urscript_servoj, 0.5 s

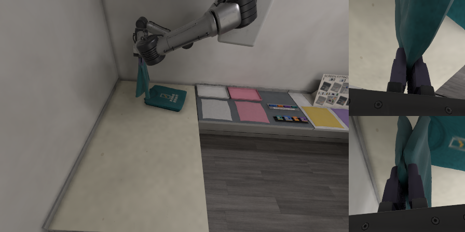R joints 34 -3 -5 75 -2 -102 76, 611 -183 416, 12 -3 -99, -94 -34 -11, 8. L joints 62 17 -85 84 58 -84 -2, 534 37 418, 9 4 -100, -93 -34 -10, 7. Torso joints 750. Base. Camera 152 956 935, 9 -69 -72, -98 -20 7
servoj([0.5869, -0.0514, -0.0940, 1.3066, -0.0348, -1.7763, 1.3280]) # right
rq_move(232) # right
servoj([1.0870, 0.3004, -1.4861, 1.4624, 1.0199, -1.4587, -0.0403]) # left
rq_move(236) # left
set_torso([0.750])
set_base([0.000, 0.000, 0.0000])

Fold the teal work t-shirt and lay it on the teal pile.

servoj([0.6098, -0.0376, -0.0466, 1.2665, -0.1188, -1.6849, 1.4821]) # right
rq_move(244) # right
servoj([1.1405, 0.1720, -1.4965, 1.1877, 1.0072, -1.3418, -0.3660]) # left
rq_move(240) # left
set_base([0.000, 0.000, 0.0003])
